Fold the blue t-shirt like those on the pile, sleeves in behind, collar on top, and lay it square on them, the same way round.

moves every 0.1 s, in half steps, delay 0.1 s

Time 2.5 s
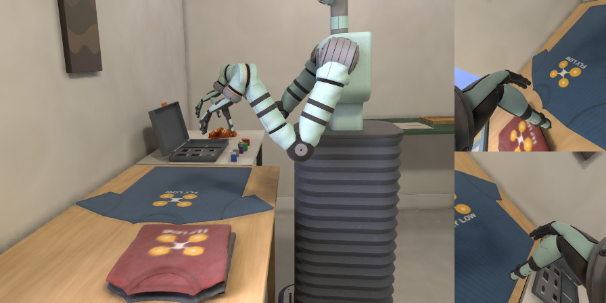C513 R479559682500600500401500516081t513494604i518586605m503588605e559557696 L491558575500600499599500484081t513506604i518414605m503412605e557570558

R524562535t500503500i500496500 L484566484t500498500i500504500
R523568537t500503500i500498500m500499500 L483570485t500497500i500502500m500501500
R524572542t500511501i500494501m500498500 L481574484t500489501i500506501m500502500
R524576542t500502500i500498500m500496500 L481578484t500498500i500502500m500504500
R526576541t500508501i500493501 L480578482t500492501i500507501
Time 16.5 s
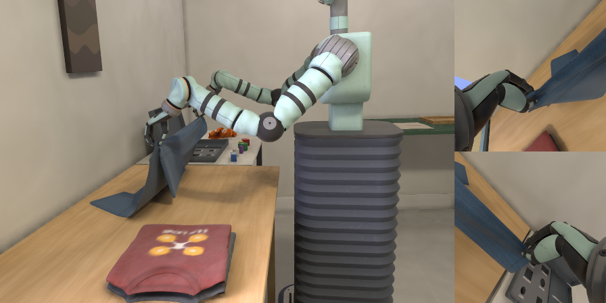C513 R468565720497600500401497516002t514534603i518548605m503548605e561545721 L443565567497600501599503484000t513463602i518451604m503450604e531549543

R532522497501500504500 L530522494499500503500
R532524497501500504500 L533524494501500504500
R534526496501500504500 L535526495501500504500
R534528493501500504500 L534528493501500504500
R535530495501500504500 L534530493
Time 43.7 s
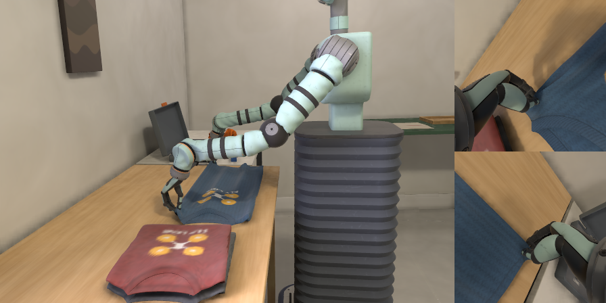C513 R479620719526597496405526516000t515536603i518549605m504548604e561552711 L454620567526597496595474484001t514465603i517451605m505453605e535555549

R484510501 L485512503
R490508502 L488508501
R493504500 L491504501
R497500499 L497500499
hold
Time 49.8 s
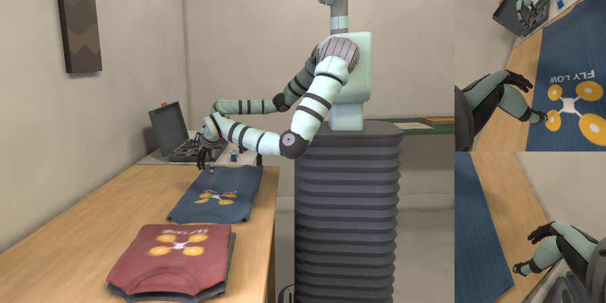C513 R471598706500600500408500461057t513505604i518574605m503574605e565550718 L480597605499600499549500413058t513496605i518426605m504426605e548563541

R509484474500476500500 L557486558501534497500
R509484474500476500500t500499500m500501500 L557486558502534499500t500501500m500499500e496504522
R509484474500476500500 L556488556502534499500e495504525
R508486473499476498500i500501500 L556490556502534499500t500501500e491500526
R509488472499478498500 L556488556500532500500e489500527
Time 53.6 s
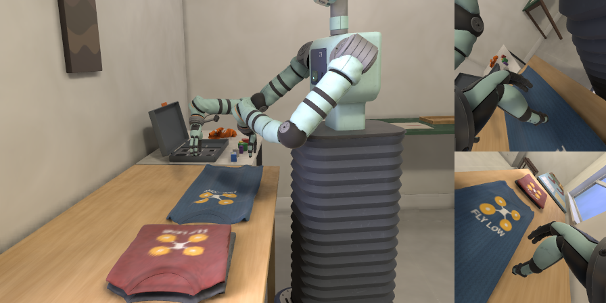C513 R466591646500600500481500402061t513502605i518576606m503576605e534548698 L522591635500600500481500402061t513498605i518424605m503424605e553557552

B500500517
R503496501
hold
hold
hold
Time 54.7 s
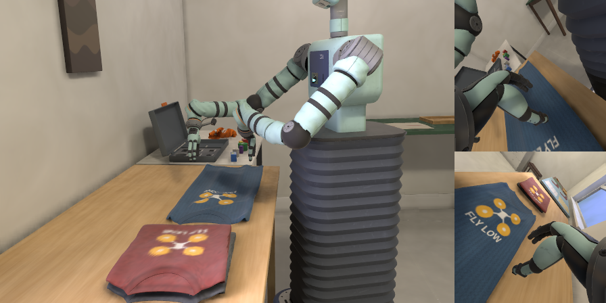C513 R465595642500600500484500401061t513502605i518576606m503576605e531549697 L522594633500600500484500401061t513498605i518424605m503424605e552557548

R502550499e491542508 L502550499e471522483
R502542499500500500500e491540508 L502542499e474522487
R503534501e491538508 L502536499e475524488
R504530499e491536511 L502532499e475522488
R503526498e487532514 L502526499e470518489
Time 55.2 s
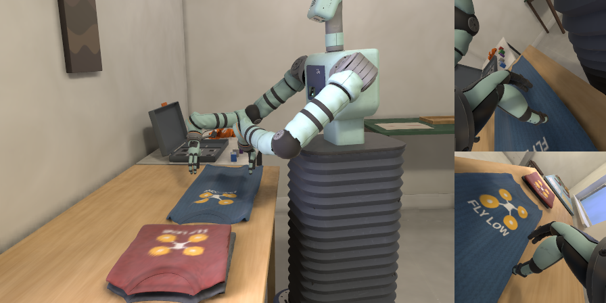C513 R465609642500600500484500401061t513502605i518576606m503576605e530563701 L522609633500600500484500401061t513498605i518424605m503424605e543564543

R502514499e487524516 L502516499e469508487
R502500499e490508510 L502502499e477496492
Le492492498
hold
R504498499
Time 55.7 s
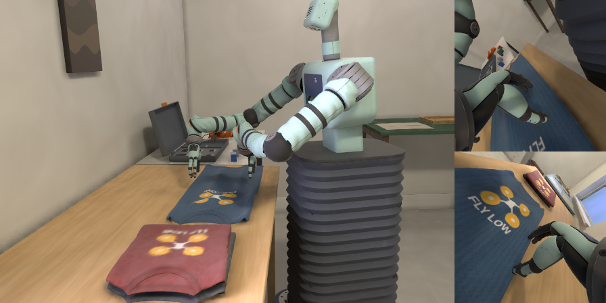C513 R465611642500600500484500401061t513502605i518576606m503576605e528565704 L521611633500600500484500401061t513498605i518424605m503424605e538564541

hold
R500502500 L502502499
R502508499 L502508499
R502514499 L503514498
R502518499 L503520498
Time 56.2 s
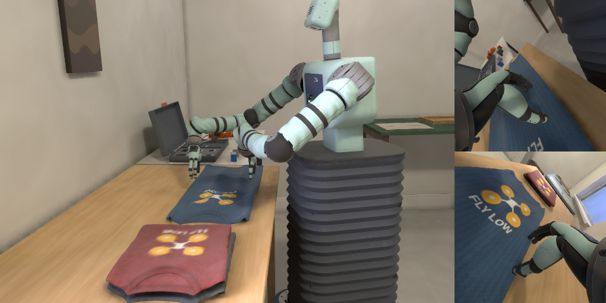C513 R465613642500600500484500401061t513502605i518576606m503576605e528566703 L522613633500600500484500401061t513498605i518424605m503424605e539565542

R503522498 L502524499
R502526499 L502524499
R501526502 L503526498
R502526499 L503526498
R502526499 L502526499
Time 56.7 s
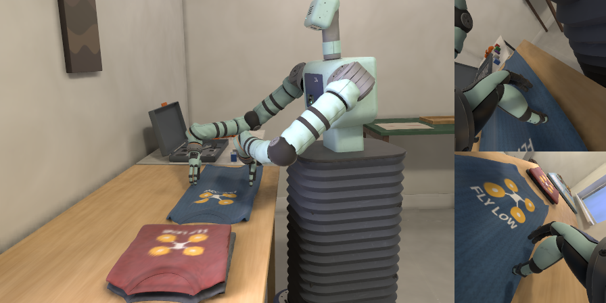C513 R465620642501600500484500401061t513502605i518576606m503576605e529569700 L522620633500600500484500401061t513498605i518424605m503424605e542569543

R502522499 L503524501
R503520498 L503520498
R503516501 L503516498
R503510501 L502512499
L502506499
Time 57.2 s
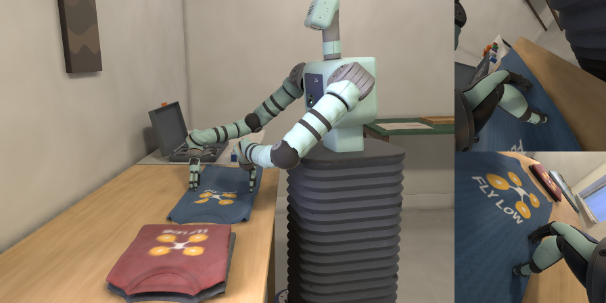C513 R465626642500600500484500401061t513502605i518576605m503576605e530570698 L522626633500600500484500401062t513498605i518424605m503424605e543571544

Rm500501500
R500504500 Li499500500m500500501
Rt501500500
Rm501501501
Rt501502500i500499500m500499501 Li500501500
Rt501511500i500494500m500496500 Lt500492500i500506500m500503500
Rt501519499i499488500m500493500 Lt501483500i500511500m500506500
Rt501521499i499487500m500492500 Lt501477498i500515499m500508499
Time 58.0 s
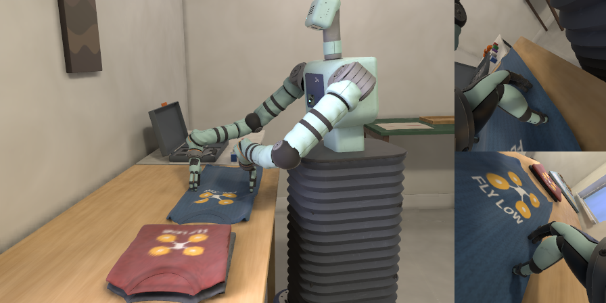C513 R465626642500600500484500401059t513503604i518576605m503575605e530570698 L522626633500600500484500401061t513498605i518425605m503424605e544571544

Rt501522497i499485499m500490500 Lt502471495i500519498m500511499
R501504502500500500500t501513498m500491500 Lt501479496m500511499
Rt500506499 Lt501489498i500509499m500507500
R503504501t500495501i501500500m500499500 Lt500505501i500499500m500500501
Rt499487502i501506501m500505501 Lt499516503i500491502m500494502
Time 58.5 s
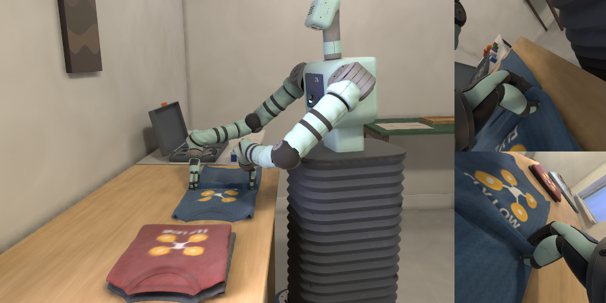C513 R465626642500600499484499401023t514526603i517561605m503563605e530570698 L522626633500600500484500401017t514470601i518442604m503438604e544571544

Rt499484502i501509501m500507501 Lt499520503i500488502m500493502
Rt499484501i500509500m500507501 Lt499519502i500488501m500492501
Rt500486500i500508500m500506501 Lt500516501i500489501m500493501
Rt500488500i500507500m500505501 Lt500512500i500491500
Ri500505500 Lt500509500i500493500m500496501
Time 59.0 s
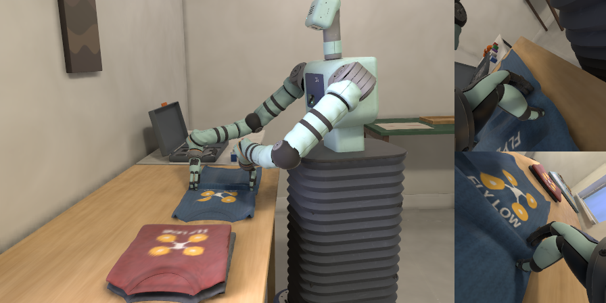C513 R465626642500600499484499401044t513511604i518568605m503568605e530570698 L522626633500600500484500401045t512489605i518432605m503431605e544571544

Rt500494500 Lt500506499
Rt500498500 Lt500497500i500501500m501500500
Rt500508500i500496500m500499500 Lt501485499i500508499m500504499
Rt501516499i500491500m500496500 Lt502474497i500515498m500508499
Rt501523497i500486499m500493499 Lt502469494i500519497m500510498
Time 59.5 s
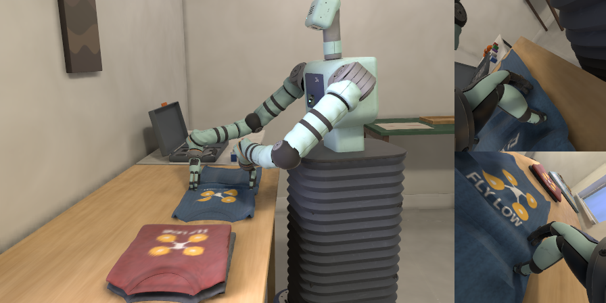C513 R465626642500600499484499401051t513506604i518570605m503569605e530570698 L522626633500600500484500401047t512490604i517431605m504431605e544571544

Lt502479495m500509499
Rt501513498i500491499m500493500 L502504499t501491498i500507499m500505500
Rt500504500m500495500 Lt500506502i500498501m500499501
Rt500499501i500497500 Lt499516504i500491502m500494502
Rt500497501m500497500 Lt499519504i500489502m500492502
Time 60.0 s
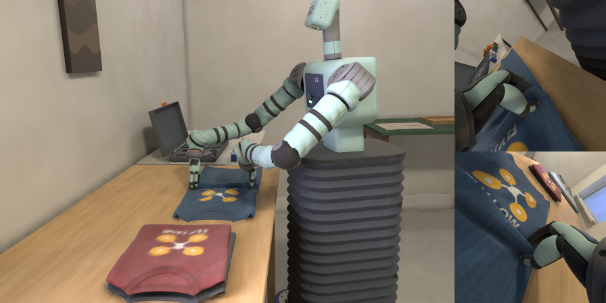C513 R465626642500600499484499401020t513526602i518559604m503560604e530570698 L522626633500600500484500401016t514470601i518444603m503440603e544571544

Rt500496501m500498501 Lt499519503i500488502m500492502
Lt499516501i500489501m500493501
Rt500496501i500500501 Lt499514500i500491501m500495501
Li501493500m500496501
Lt500507500
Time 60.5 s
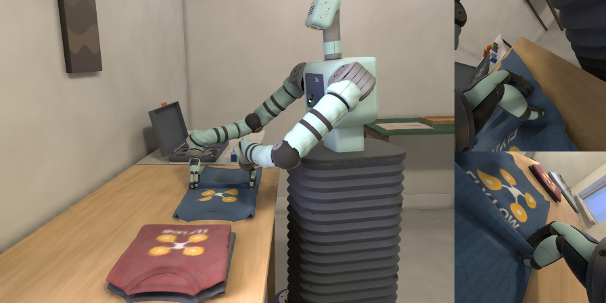C513 R465626642500600499484499401021t513524603i518558605m503558605e530570698 L522626633500600500484500401046t512491604i517433605m503432605e543571544

hold
Ri500501500 Lt501496500i500502500m500502500
Rt499495501i500503500m500503500 Lt501494500i500504500m500503500
Rt499492501i500506500m500506500 Li500504500
Rt499491501i500507500m500506500 Lt501494500
Rt500491501m500506501 Lt500494500
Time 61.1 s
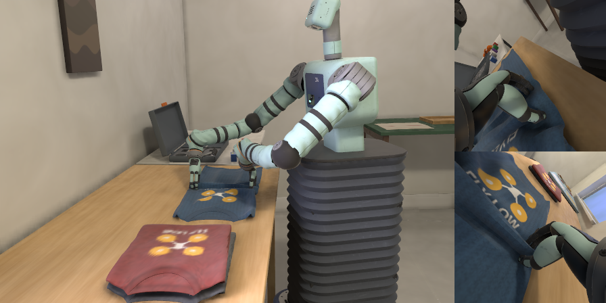C513 R465626642500600499484499401025t513521604i518559605m503559604e530570698 L522626633500600500484500401046t512492604i518433605m504433605e544571544

Rt500492500i500506500m500505501 Lt501489500i500507500m500503500
Rt500492500m500504501 Lt502477496i499515498m500508499
Ri500504500m500504501 Lt503469492i499521496m500511498
Rt500500501i500501501m500501501 Lt503471490i499520494m500512497
Rt501510499i500495500m500498500 Lt501486496i500512497m500509499
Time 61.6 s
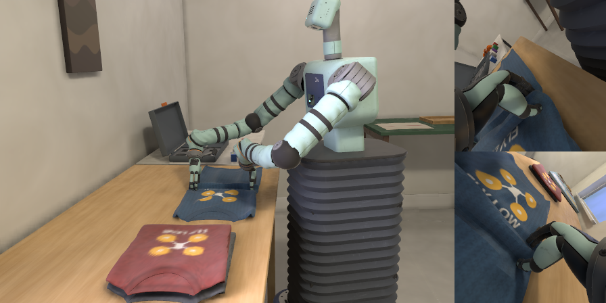C513 R465626642500600500484500401039t513513604i518565605m503564605e530570698 L522626633500600500484500401011t514468601i517447603m504442603e544571544

Rt501520496i500488498m500494499 Lt500498500i500505499m500504500
Rt502528492i500483496m500492498 Lt500503502i500502501m500501502
Rt503527490i499482495m500490497 Lt500503502m500500501
Rt502516495i499488497m500493499 Lt500506502i500498501m500498501
Rt500505499i500493499 Lt500510502i501493501m500495501
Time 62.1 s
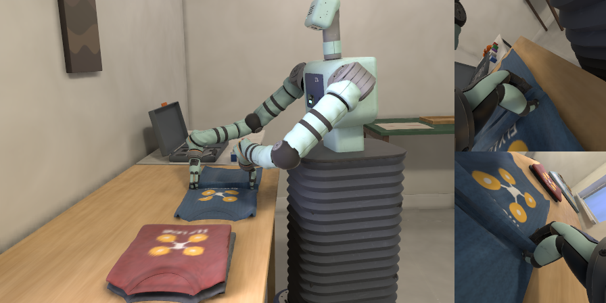C513 R465626642500600499484500401007t514535600i518553603m503557603e530570698 L522626633500600500484500401009t513469602i517449604m504447604e544571544

R501502502t500500501i500497500m500498501 Lt500511502i501491501m500494501
Rt500498502i500498501m500499501 L502504499t500511502i501491502m500493502
Rt500497502i500499501 Lt499510502i500492502m500494502
Rt500496502i500500501m500499501 Lt499510502i500493502m500495502
Li500494501m500496501
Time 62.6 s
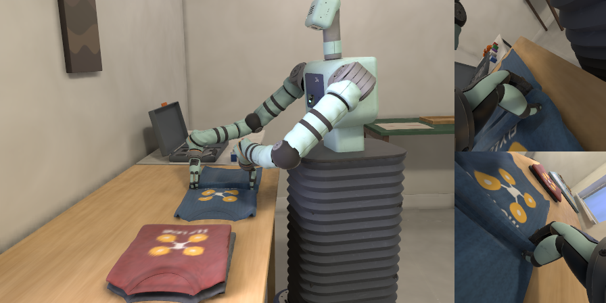C513 R465626642500600499484499401009t514532602i517553604m503555604e530570698 L522626633500600500484500401025t513479604i518442605m504441605e543571544

Rt499497501 Lt500502501i500499501m500501501
R501504502t499495501i500502500m500501500 Lt501496500i500502500m500501500
Rt499492502i500504501m500502501 Lt501491498i500505499m500503499
Rt499491502i500505501m500503501 Lt501487497i500507498m500504499
Rt500491502 Lt501490498i500505499m500503500
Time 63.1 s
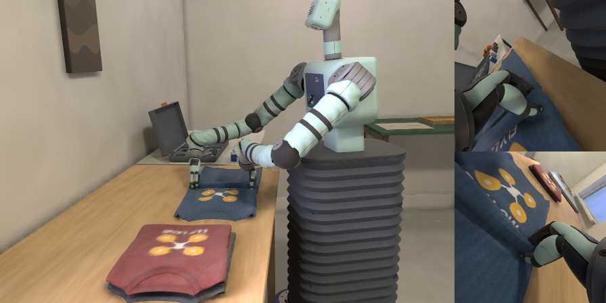C513 R465626642500600499484499401013t513528603i517554605m503555604e530570698 L522626633500600500484500401023t513478604i518443605m504442605e543571544

Rt500491501i501505501m500503501 Lt500495499m500501500
Rt500494501i501502501m500500501 Lt501494499i500505499m500502500
Rt500496501i501502501m500501501 Lt501488496i500509498m500504499
Rt500504500i500498500m500499500 Lt501489497i500508498
Rt501509498i500495498m500498499 Lt501493498i500506499
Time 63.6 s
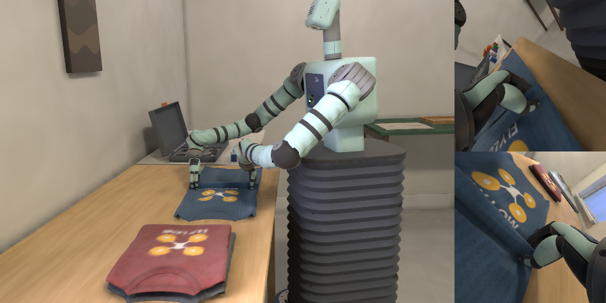C513 R465626642500600499484499401019t513524604i518555605m503556605e530570698 L522626633500600500484500401008t513468602i518449604m504446604e544571544

Rt501517495i499491497m500496498 Lt502490496i499508497m500504499
Rt502524491i499486495m500493498
Rt503526487i499483493m500491497 Lt502482492i499513495m500506498
Rt503525487i499482493m500491497 Lt504477488i499517493m500508497
Rt504525486i499482492m501491497 Lt504476487i500518492m500509497
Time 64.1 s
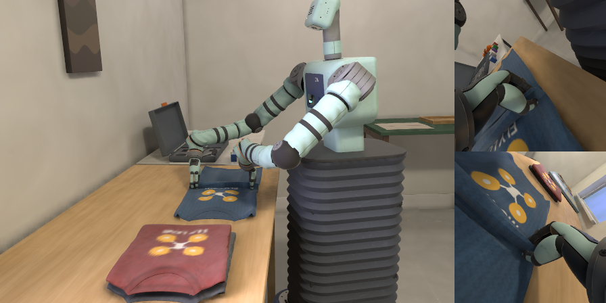C513 R465626642500600499484499401005t513534602i517550604m503552603e530570698 L522626633500600500484500401005t513466602i517450604m504448603e544571544

Rt504526486i500481492m501491497 Lt504475486i500519492
Rt505526485m501491497
R500504500t505527485i503481492 Lm501509497
Ri502480492m500490497 L502506499t504474485i497519491
R503504501i500480491m500490496 Lt503473485m500510496
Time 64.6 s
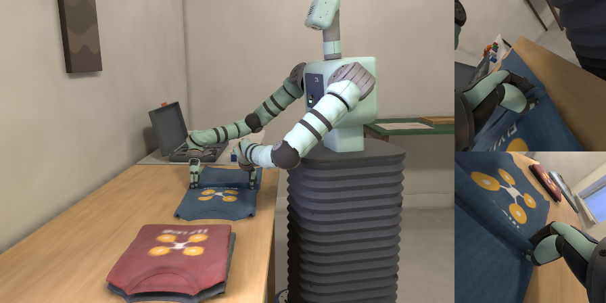C513 R465626642500600499484499401004t513534602i518550604m504551604e530570698 L522626633500600500484500401003t514466602i521452604m504449604e544571544

hold
Rt504529484i499480491m500490496
Li496519491
hold
Ri498480490m501489495
Lt504472485
L501504497
R500496500 L501496497i498520491
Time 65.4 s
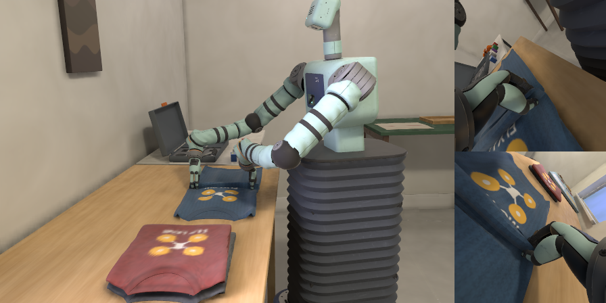C513 R465626642500600499484499401004t513533603i517549604m503550604e530570698 L522626633500600500484500401003t513466602i518451604m503450604e544571544

R499484498 L502484496m501510496
R499468496 L501470494i498521490m501511496
R501456494t504530483i500479490 L502458492t505471484i498521490
R502452489 L504452488m501511495
R503448486 L504448488i498522489m501511495
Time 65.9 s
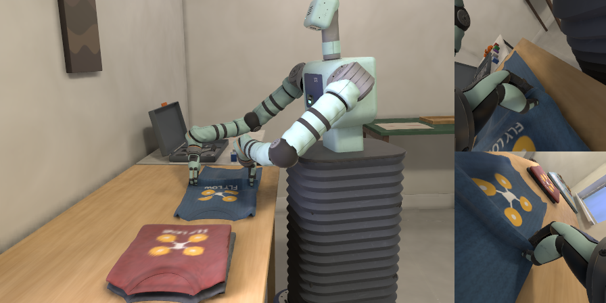C513 R464620641500600500484500401003t513533603i517549604m504550604e529569700 L522620632500600500484500401003t513466603i518451605m503450605e542569542

R499444484 L500446483t504470483
R498444480 L499446481m501512495
R498444477t504530483 L500444478
R497442475 L499442474
R498442472 L498444472
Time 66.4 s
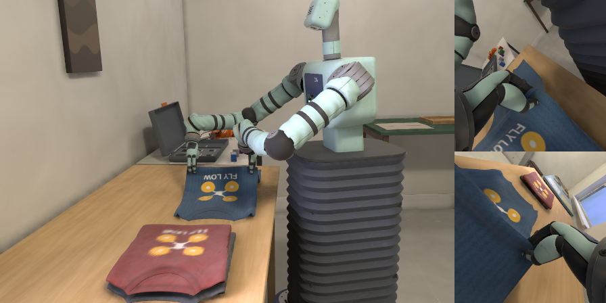C513 R464606637500600500484500401003t513533603i517549605m504550604e525563701 L521606627500600500484500401003t513466603i518451605m504450605e538561536

R500444471 L500446471
R498448470 L498448470
R497452468 L497452468
R498456470 L498456470e502478474
R498460472 L498460472
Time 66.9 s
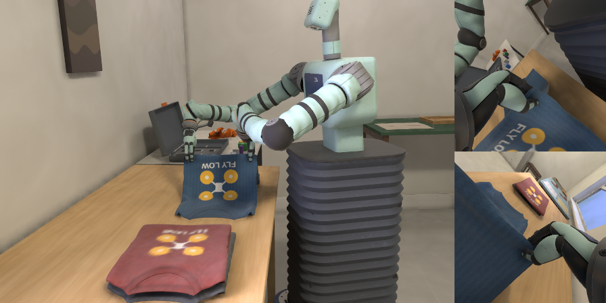C513 R462592629500600500484500401003t513533603i517549605m504550604e519557698 L520592619500600500484500401003t513467603i518451605m505451605e536551527

R497466475 L497468475
R498472480 L498474480
R501482487 L501484487
L502492496
hold
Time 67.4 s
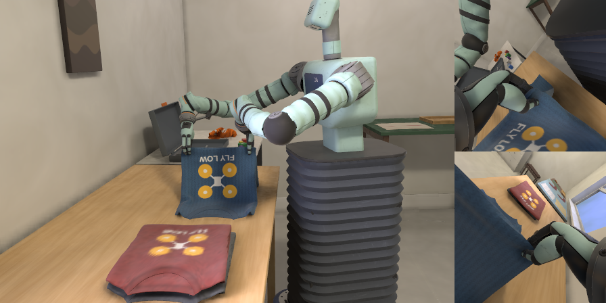C513 R461584623500600500484500401003t513533603i517549605m504550604e516553694 L519584613500600500484500401003t513467603i518451605m505451605e536547522

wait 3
L502498499
hold
L503498498
hold
hold
R501488494 L501490494
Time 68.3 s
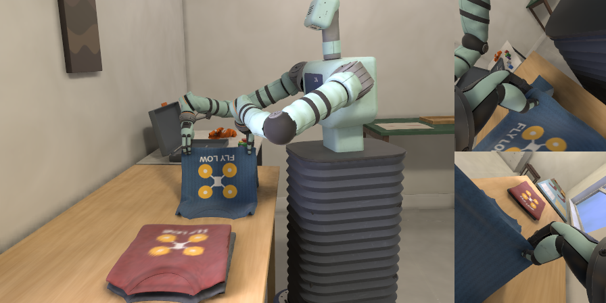C513 R461584623500600500484500401003t513533603i517549605m504550604e516553694 L519584613500600500484500401003t513467603i518451605m505451605e536547522

R499482488 L500482490
R500478486 L500478486
R500472483 L500474483
R502468482 L500470483
R501468480 L499468481
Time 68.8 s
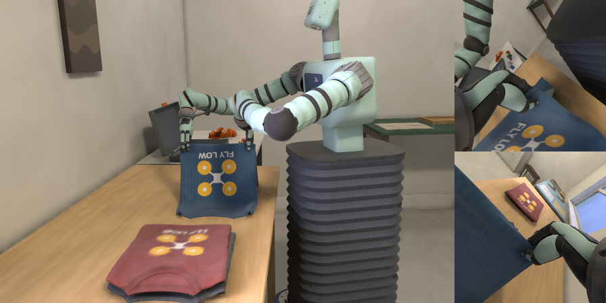C513 R461579619500600500484500401003t513533603i517549605m504550604e514550692 L518579609500600500484500401003t513467603i518451605m505451605e537543519

R498464480 L500466478
R498462480 L500462478
R500460478 L500460478
R500456478 L500458478
R500454478 L498456477
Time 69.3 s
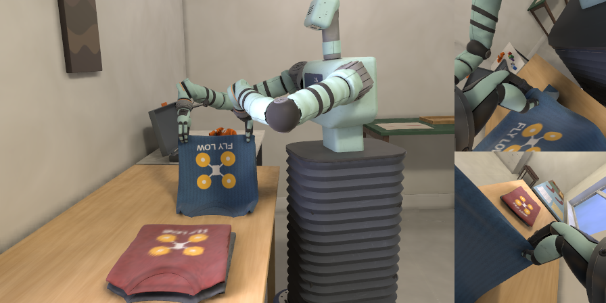C513 R460570613500600500484500401003t513533603i517549605m504550604e511544687 L518570603500600500484500401003t513467603i518451605m505451605e537537514

R500454478 L498456477
R500454478 L498454480
R500452478 L499452481
R499450481 L499452481
R500450483 L500452483
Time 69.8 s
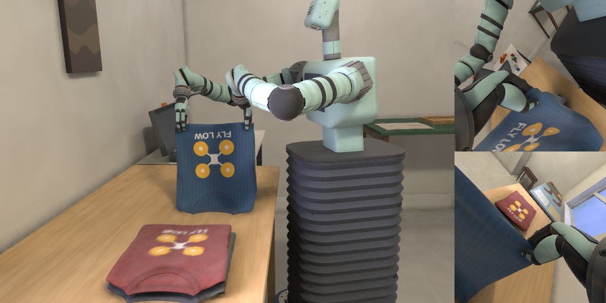C513 R459557607500600500484500401003t513533603i517549605m504550604e507536682 L517557597500600500484500401003t513467603i518451605m505451605e539528510

R501452484 L500452483
R501452484 L499452484
R500452486 L500452486
R501454487 L501454487
R502456489 L500456490
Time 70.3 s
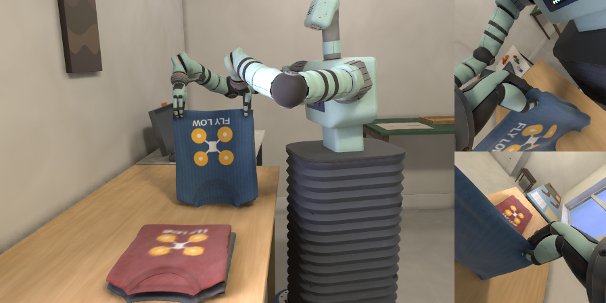C513 R458545602500600500484500401003t513533603i517549605m504550604e505527676 L516545592500600500484500401003t513467603i518451605m505451605e540519507

R500456490 L500458490
R502458492 L500460490
R502462492 L502462492
R500464493 L501464494
R502468496 L501468494
